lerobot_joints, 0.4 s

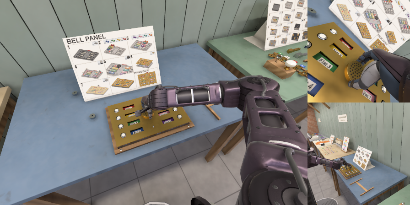R joints 71 51 -93 115 35 -66 77, 500 -147 46, 0 1 -100, 100 2 0, 50, tips 12 8 104, 20 70 105, 4 70 105, -8 36 47, -18 35 43. Torso joints 696. Base. Camera 124 -31 564, 61 -24 -76, -36 -93 0
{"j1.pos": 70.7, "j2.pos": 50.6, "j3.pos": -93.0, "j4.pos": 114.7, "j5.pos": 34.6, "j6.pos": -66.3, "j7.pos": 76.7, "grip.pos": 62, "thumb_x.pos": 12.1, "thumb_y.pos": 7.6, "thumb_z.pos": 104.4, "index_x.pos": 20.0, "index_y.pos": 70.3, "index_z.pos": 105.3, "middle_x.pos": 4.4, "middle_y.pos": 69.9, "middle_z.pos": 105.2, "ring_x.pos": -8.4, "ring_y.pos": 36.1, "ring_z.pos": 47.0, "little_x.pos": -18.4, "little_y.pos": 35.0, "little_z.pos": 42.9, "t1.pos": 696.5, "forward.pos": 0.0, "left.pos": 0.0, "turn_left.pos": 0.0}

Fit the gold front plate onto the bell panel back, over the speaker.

{"j1.pos": 69.6, "j2.pos": 50.5, "j3.pos": -93.2, "j4.pos": 114.2, "j5.pos": 33.3, "j6.pos": -65.7, "j7.pos": 77.2, "grip.pos": 43, "thumb_x.pos": 16.1, "thumb_y.pos": 47.6, "thumb_z.pos": 93.4, "index_x.pos": 18.2, "index_y.pos": 48.8, "index_z.pos": 101.4, "middle_x.pos": 5.4, "middle_y.pos": 49.9, "middle_z.pos": 99.2, "ring_x.pos": -8.6, "ring_y.pos": 35.9, "ring_z.pos": 46.8, "little_x.pos": -18.1, "little_y.pos": 35.0, "little_z.pos": 42.8, "t1.pos": 696.6, "forward.pos": 0.0, "left.pos": 0.0, "turn_left.pos": 0.0}
